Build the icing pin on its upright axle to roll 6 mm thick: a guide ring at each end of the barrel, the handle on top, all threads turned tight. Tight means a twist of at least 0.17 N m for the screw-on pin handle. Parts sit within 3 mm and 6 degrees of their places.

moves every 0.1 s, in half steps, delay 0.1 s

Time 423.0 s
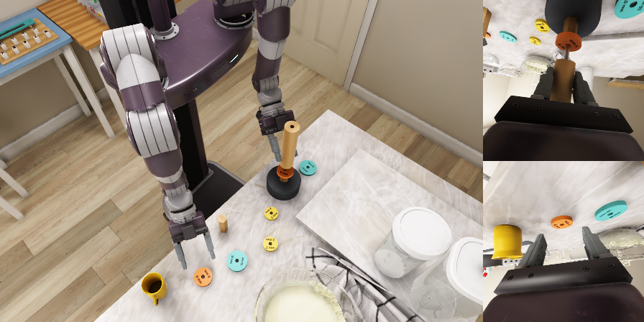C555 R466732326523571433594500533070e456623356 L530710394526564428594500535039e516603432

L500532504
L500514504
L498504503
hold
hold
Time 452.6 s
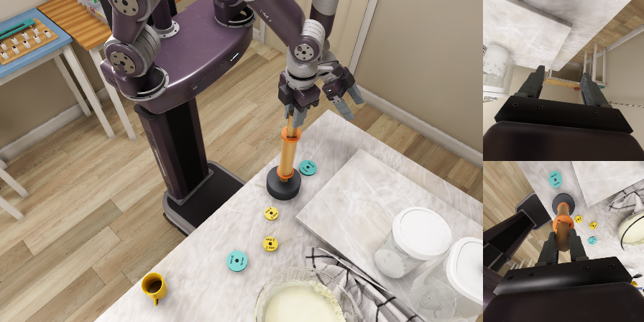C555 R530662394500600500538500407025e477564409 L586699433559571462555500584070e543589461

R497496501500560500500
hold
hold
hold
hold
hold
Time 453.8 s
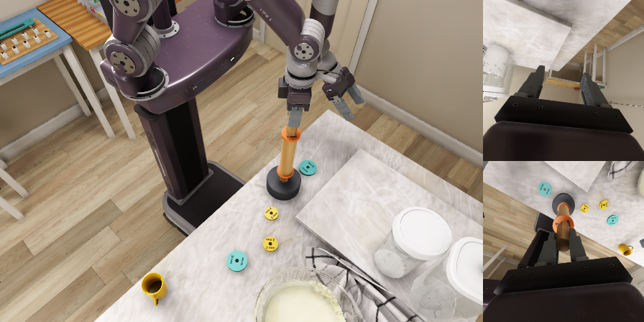C555 R530661394500600500492500400025e477563409 L586699433559571462555500584070e543589461

R497496501500500500513
hold
hold
hold
R497500501500490500500
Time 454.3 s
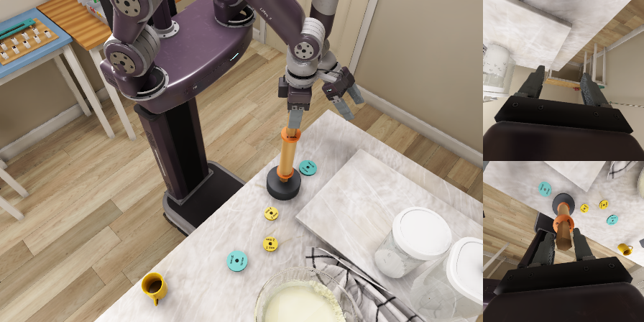C555 R530661394500600500492500400038e477563409 L586699433559571462555500584070e543589461

R497500501500452500500
R496500500501414498500
R496498500501398498500
R497498501500396500500
R499498502500396500500
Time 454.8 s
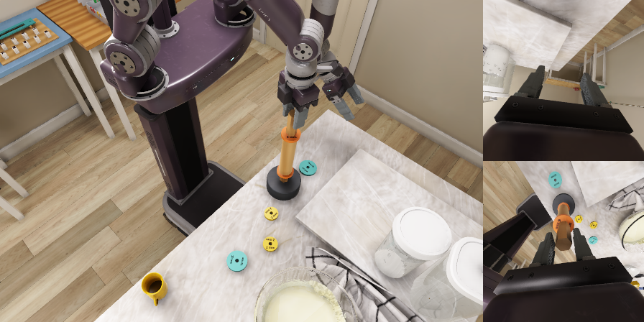C555 R530661394500600500562500422038e477563409 L586699433559571462555500584070e543589461

R497498501500396500500
R497498501500394500500
R497498501500396500500
R497498501500396500500
R497498501502396501500
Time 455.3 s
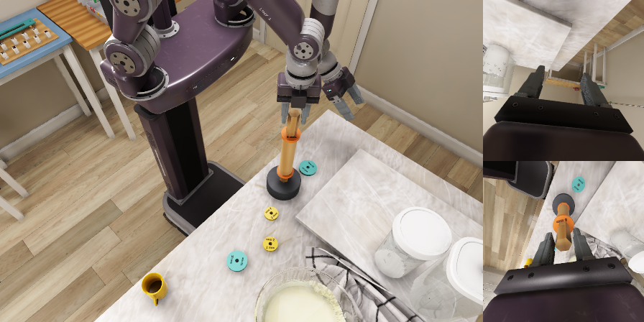C555 R530661394500600500599500511038e477563409 L586699433559571462555500584070e543589461

R497498501502396501500
R498498499500396500500
R497498501501396498500
R497498501501394498500
R496500500500394500500
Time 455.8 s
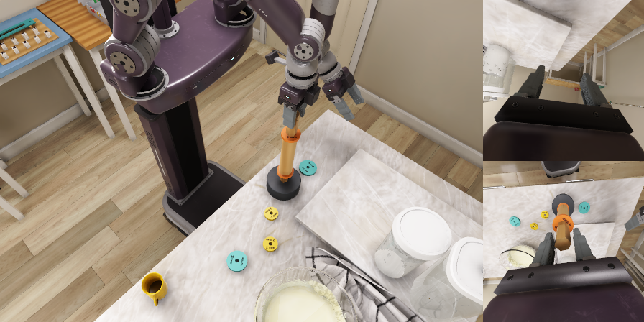C555 R530661394500600501544499590038e477563409 L586699433559571462555500584070e543589461

R496500500500396500500
R497498501500396500500
R497498501500396500500
R497498501500396500500
R497498501500396500500
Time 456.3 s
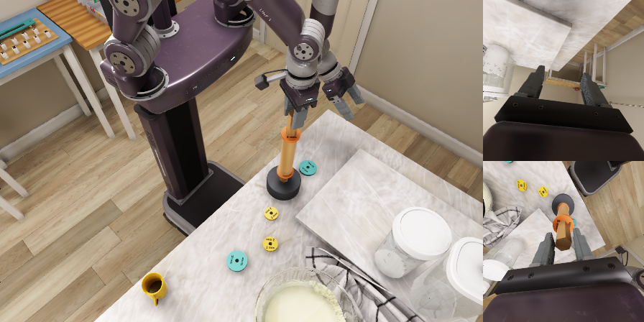C555 R530661394500600501456499590038e477563409 L586699433559571462555500584070e543589461

R497498501500396500500
R497498501501396498500
R497498501501396498500
R497498501500396500500
R497498501500394500500
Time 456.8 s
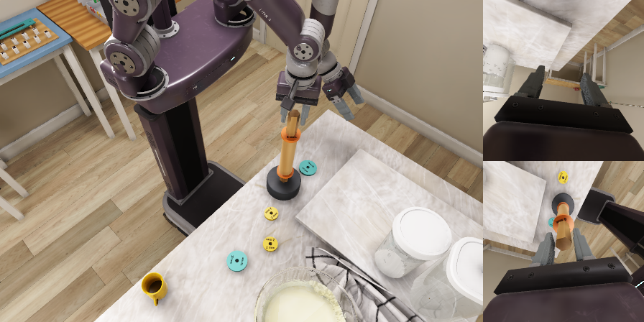C555 R530661394500600501400500501038e477563409 L586699433559571462555500584070e543589461

R497498501501406498500
R498498499501444498500
hold
R497500501
hold
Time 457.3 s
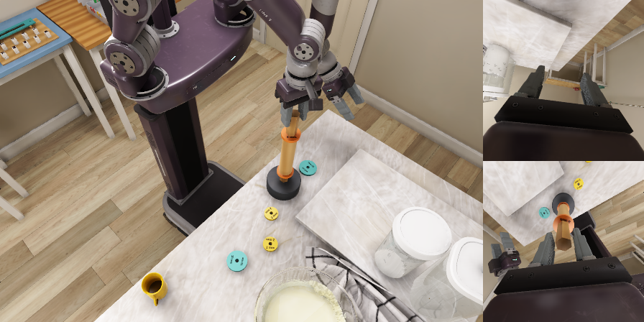C555 R530661394500600501410500457038e477563409 L586699433559571462555500584070e543589461

R497498501498500499484
hold
hold
hold
R497498501500510500500
R497498501500550500496
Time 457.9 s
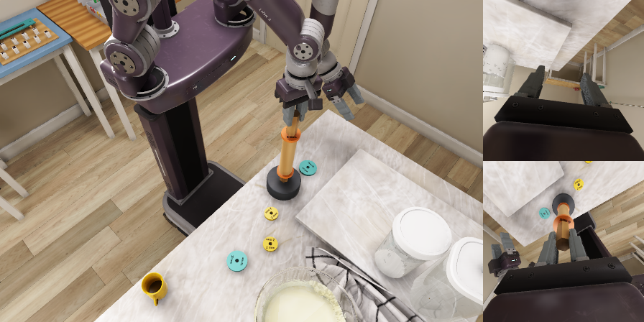C555 R530661394500600500409500458025e476563409 L586699433559571462555500584070e543589461

R497498501500588500500
R497498501500602500500
R497498501500604500500
R497498501500604500500
R497498501500606500500
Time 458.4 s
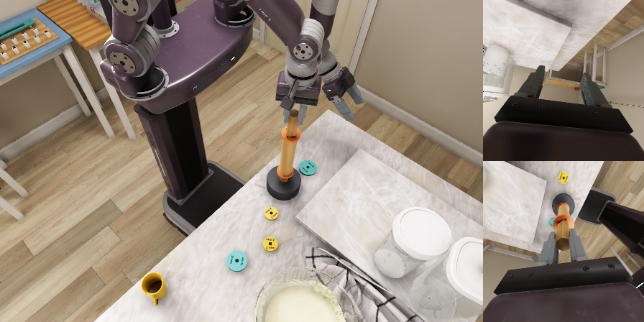C555 R530661394500600500409500541025e476563409 L586699433559571462555500584070e543589461

R497498501500606500500
R497498501500604500500
R497498501500604500500
R497498501500604500500
R497498501500606500500e507496497 Le499500502
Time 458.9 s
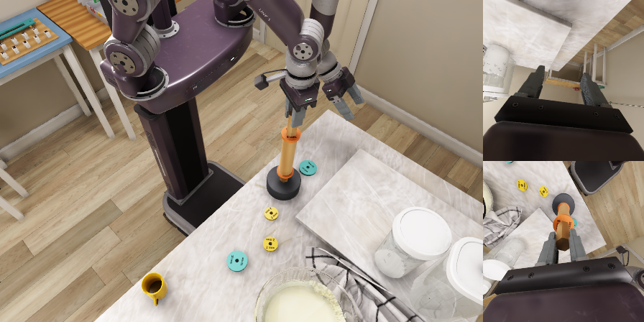C555 R530661394501600500486500599025e476563409 L586699433559571462555500584070e543589461

R497498501502606501500
R497498501502604501500
R497498501500604500500
R497496501500604500500
R497496501500604500500
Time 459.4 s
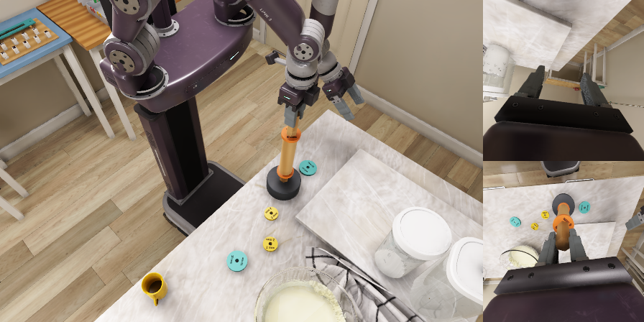C555 R530661394500600501576499565025e477563409 L586699433559571462555500584070e543589461

R497496501500606500500
R497496501500604500500
R497496501500604500500
R496496502500604500500
R496496502500606500500
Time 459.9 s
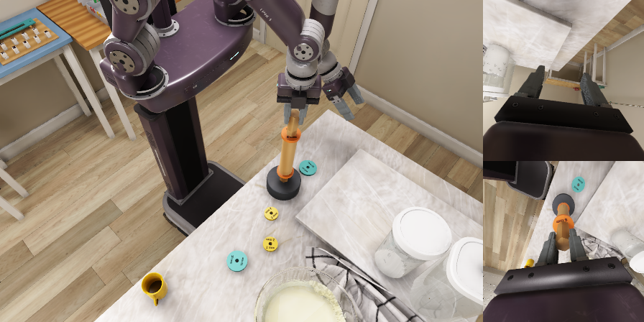C555 R530662394500600501595500470025e477563409 L586699433559571462555500584070e543589461

R497496501500606500500
R497496501500606500500
R497496501500604500500
R497496501500604500500
R497496501500594500500
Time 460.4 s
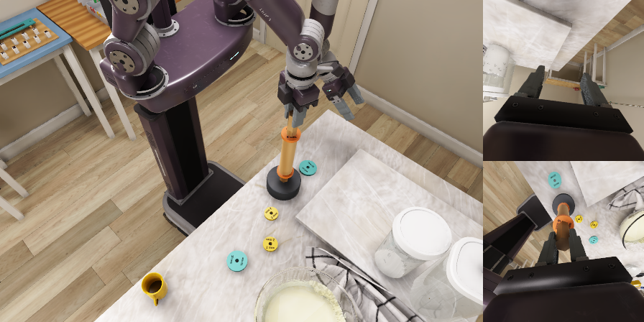C555 R530662394500600500535500406025e477563409 L586699433559571462555500584070e543589461

R497496501500556500500
R497496501500520500500
hold
hold
R497496501500498500513
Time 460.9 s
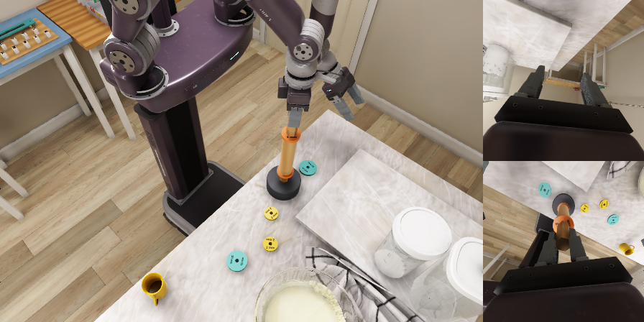C555 R530662394500600500490500400025e477563409 L586699433559571462555500584070e543589461

hold
hold
hold
R497500501500490500500
R497500501500452500500
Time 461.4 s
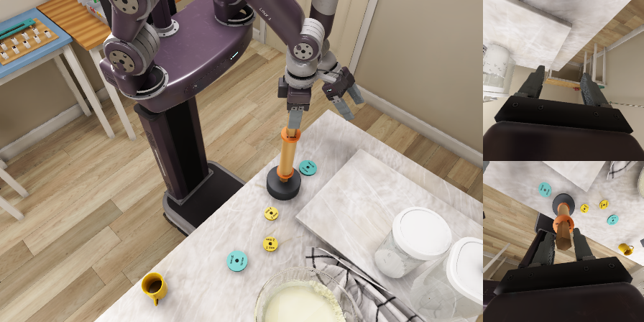C555 R530661394500600500491500400038e477563409 L586699433559571462555500584070e543589461

R497498501500414500500
R497498501500398500500
R497498501500396500500
R497498501500396500500
R497498501500396500500
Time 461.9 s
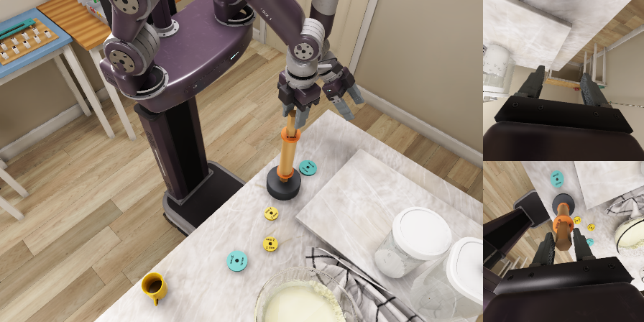C555 R530661394500600500562500421038e477563409 L586699433559571462555500584070e543589461

R496498500502396501500
R496498500502394501500
R497500501500396500500
R497500501501396498500
R497498501500396500500
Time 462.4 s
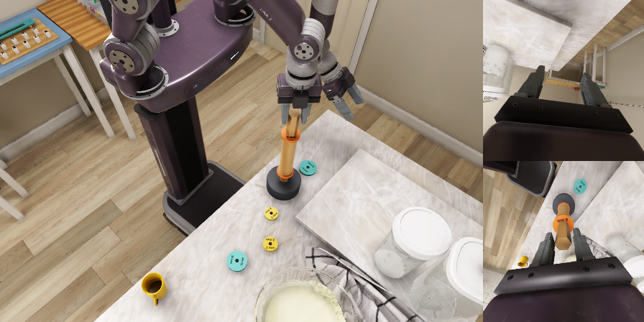C555 R530661394500600500598500520038e477563409 L586699433559571462555500584070e543589461

R497498501500396500500
R497498501500396500500
R497498501500396500500
R497498501500394500500
R497498501500396500500
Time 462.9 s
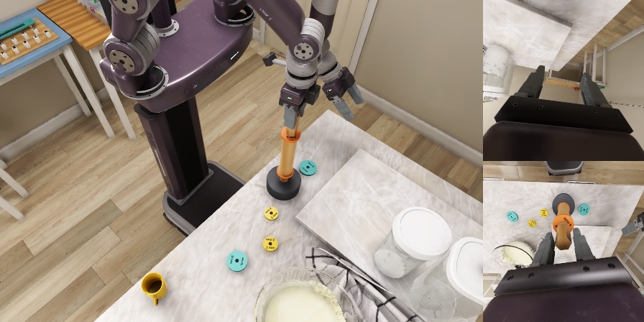C555 R530661394500600500536500593038e477563409 L586699433559571462555500584070e543589461

R497498501500396500500
R497500501500396500500
R497500501500396500500
R497498501500396500500
R497498501500394500500
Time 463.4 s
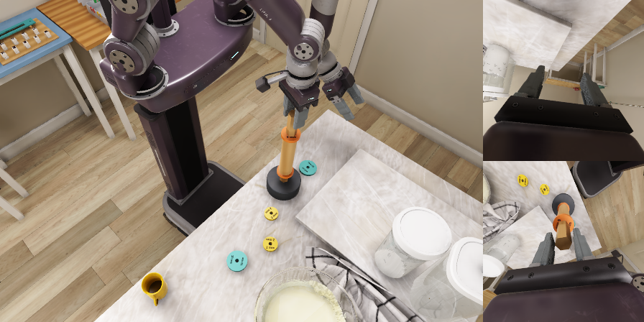C555 R530661394500600500440500580038e477563409 L586699433559571462555500584070e543589461

R496498500500394500500
R496498500500396500500
R497498501500396500500
R497498501500396500500
R497498501501406498500
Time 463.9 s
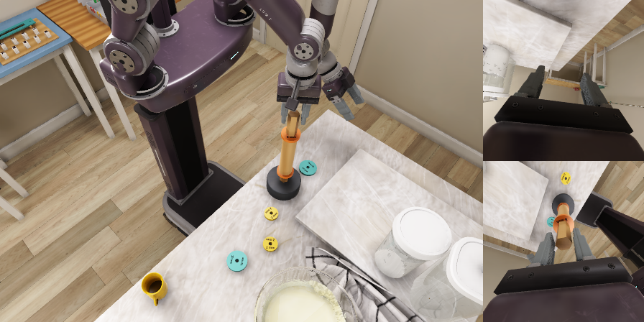C555 R530661394500600500400500492038e477563409 L586699433559571462555500584070e543589461

R497498501501444498500
R497498501500482500500
hold
hold
hold
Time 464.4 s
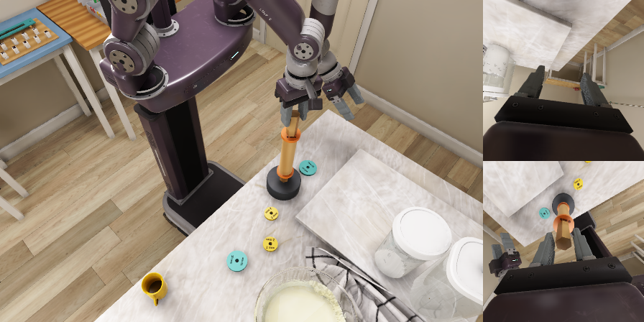C555 R530661394500600501409500458038e477563409 L586699433559571462555500584070e543589461

hold
R497500501
R497502501
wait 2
R497498501500500500484
hold
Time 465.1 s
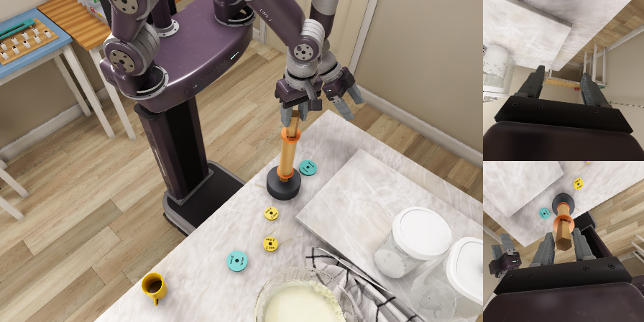C555 R530662394500600501409500458037e477563409 L586699433559571462555500584070e543589461

hold
R497498501500528500500
R497498501500570500496
R497498501500596500500
R497498501500604500500
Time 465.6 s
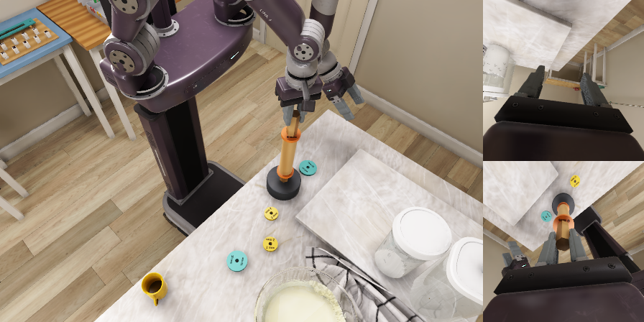C555 R530662394500600501400500492025e477563409 L586699433559571462555500584070e543589461

R497498501500606500500
R497498501500604500500
R497498501500604500500
R497498501499604502500
R497498501499604502500
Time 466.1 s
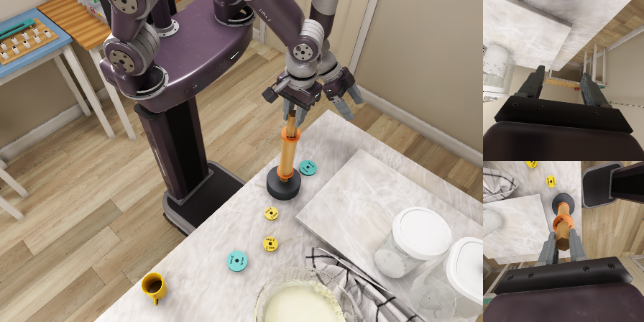C555 R530662394501600501440500580025e477563409 L586699433559571462555500584070e543589461

R497498501500604500500
R496498500500604500500
R496498500500606500500
R497498501500604500500
R497498501500604500500
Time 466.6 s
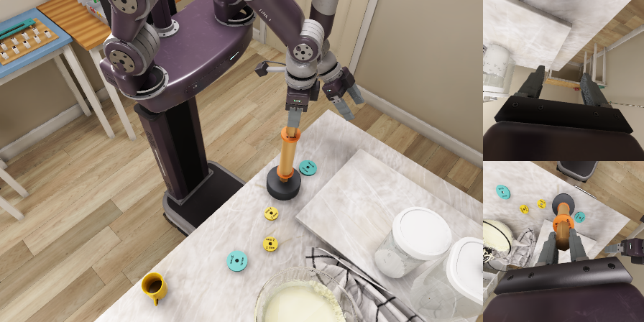C555 R530662394500600500536499593025e477563409 L586699433559571462555500584070e543589461

R497498501500604500500
R497496501500604500500
R497496501500604500500
R497496501500604500500
R497496501500604500500
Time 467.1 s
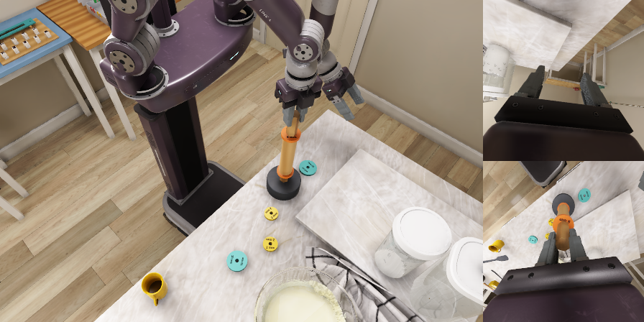C555 R530662394500600500598500520025e477563409 L586699433559571462555500584070e543589461

R497496501500604500500
R497496501500604500500
R497496501500604500500
R497496501500604500500
R496496502500606500500
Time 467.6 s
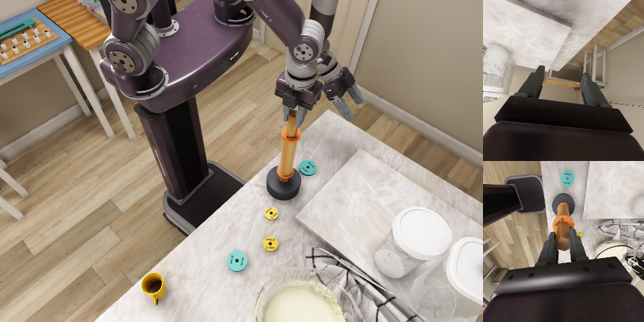C555 R530662394500600500570500428025e477563409 L586699433559571462555500584070e543589461

R496496502500604500500
R497496501500604500500
R497496501500576500500
R497496501500534500500
hold
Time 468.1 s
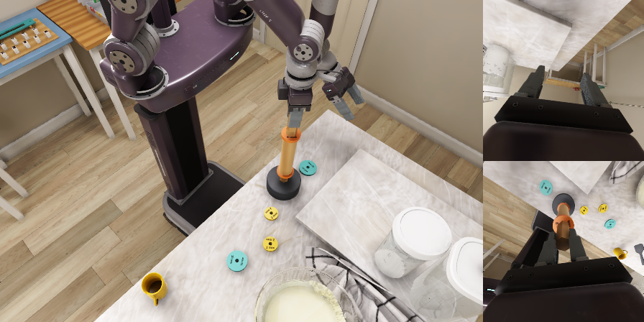C555 R530662394500600500493500400025e477563409 L586699433559571462555500584070e543589461

hold
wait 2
R497494501
hold
hold
R497496501500500500513
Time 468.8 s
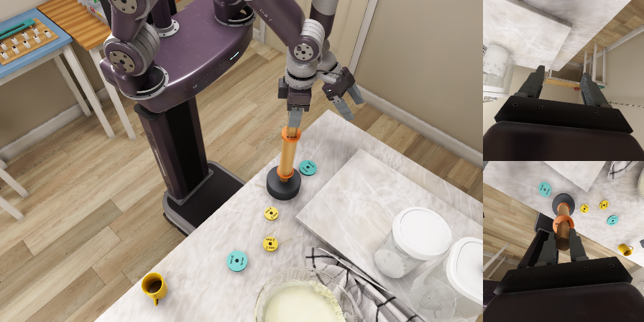C555 R530662394500600500492500400025e477563409 L586699433559571462555500584070e543589461

hold
hold
R497498501500472500500
R497498501500428500500
R497500501500402500500
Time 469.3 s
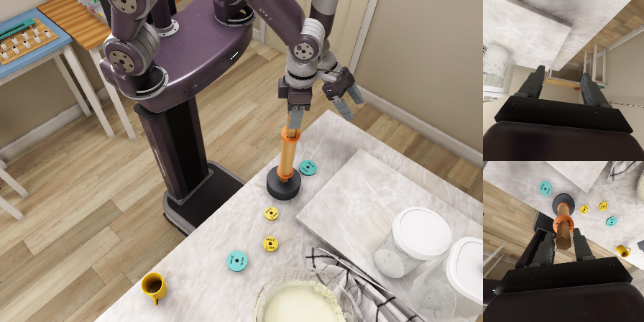C555 R530661394500600500508500400038e477563409 L586699433559571462555500584070e543589461

R497500501500396500500
R497498501500396500500
R496498500502396501500
R496498500502394501500
R497498501501396498500
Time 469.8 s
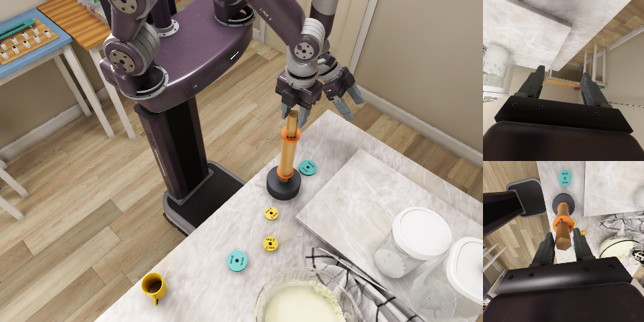C555 R530661394500600501588501453038e477563409 L586699433559571462555500584070e543589461

R497498501501396498500
R497498501500396500500
R497498501500394500500
R497500501500394500500
R497500501500396500500
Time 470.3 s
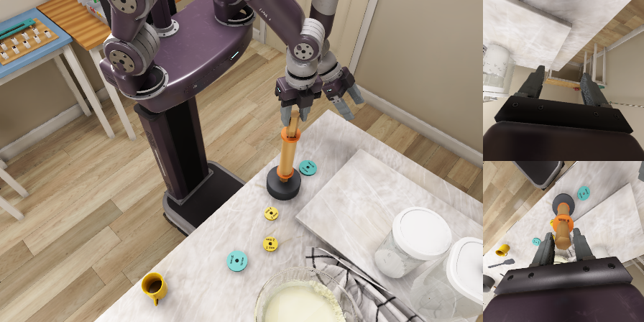C555 R530661394500600501587500550038e477563409 L586699433559571462555500584070e543589461

R497498501500396500500
R497498501500396500500
R497498501500396500500
R497498501500394500500
R497498501500396500500
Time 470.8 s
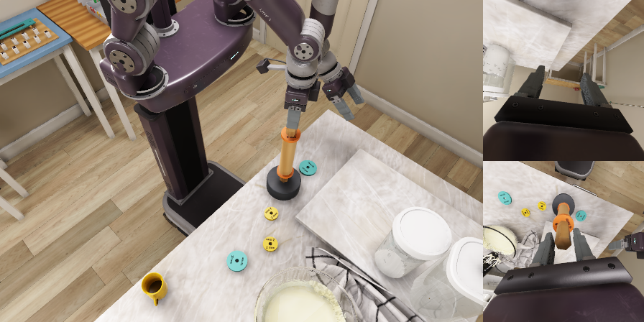C555 R530661394500600500515500599038e477563409 L586699433559571462555500584070e543589461

R497498501500396500500
R497498501500396500500
R497498501500396500500
R497498501500396500500
R497498501500396500500
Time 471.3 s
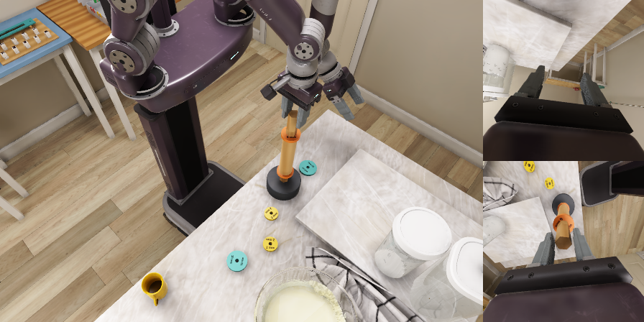C555 R530661394500600500418500557038e477563409 L586699433559571462555500584070e543589461

R497498501501396498500
R497500501501394498500
R496500500500394500500
R497498501500424500500
R497498501500468500500
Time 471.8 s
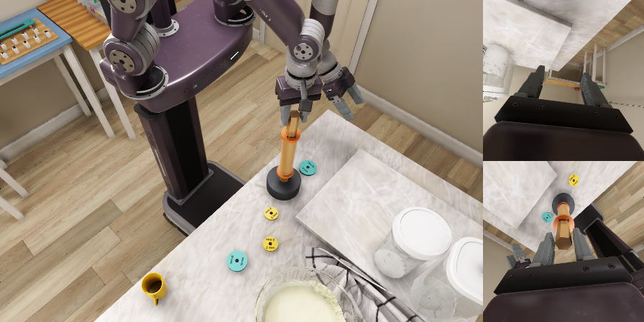C555 R530661394500600501407500464038e477563409 L586699433559571462555500584070e543589461

R497498501
R497498501500500500500
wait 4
R497500501
hold
hold
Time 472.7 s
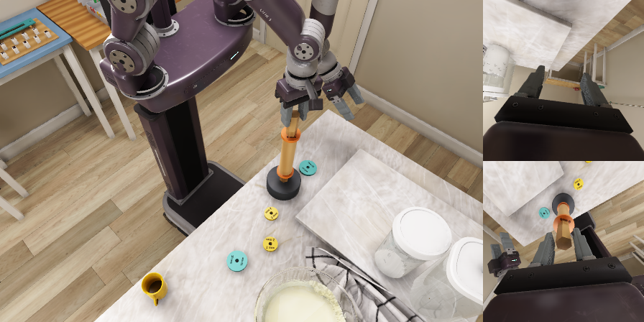C555 R530662394500600501410500457038e477564409 L586699433559571462555500584070e543589461

R497500501500500500484
hold
hold
hold
hold
hold
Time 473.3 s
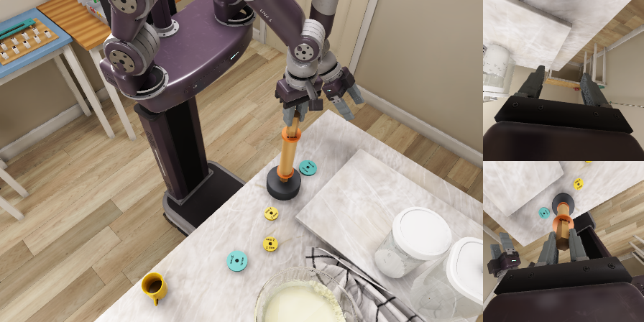C555 R530662394500600501410500457025e477564409 L586699433559571462555500584070e543589461

hold
R497498501500528500496
R497498501500572500500
R497498501500598500500
R497498501500604500500
R497498501500604500500
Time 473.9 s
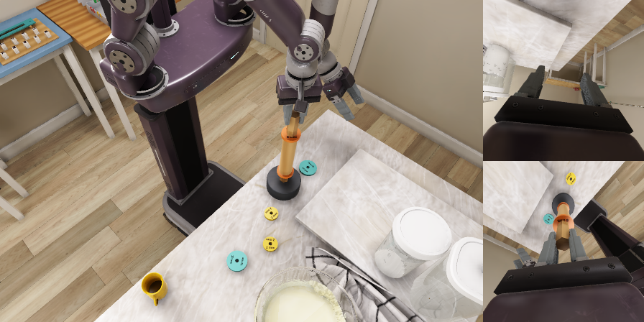C555 R530662394500600501401500512025e477564409 L586699433559571462555500584070e543589461

R497498501500606500500
R497498501499606502500
R497496501499604502500
R496496500500604500500
R496496500500606500500
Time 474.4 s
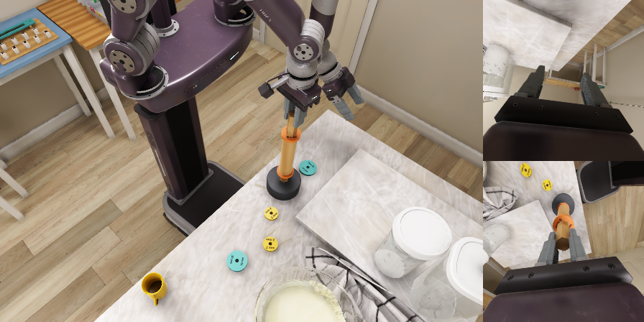C555 R530662394500600501448500585025e477564409 L586699433559571462555500584070e543589461

R497496501500606500500
R497496501500606500500
R497496501500606500500
R497496501500606500500
R497496501500604500500
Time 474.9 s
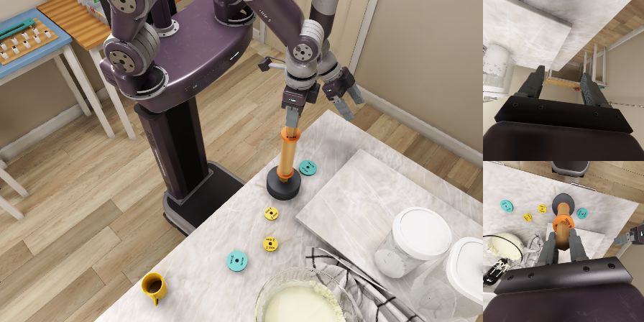C555 R530662394501600501554499584025e476564409 L586699433559571462555500584070e543589461

R497496501500606500500
R497496501500606500500
R497496501500604500500
R497496501500606500500
R497496501500606500500
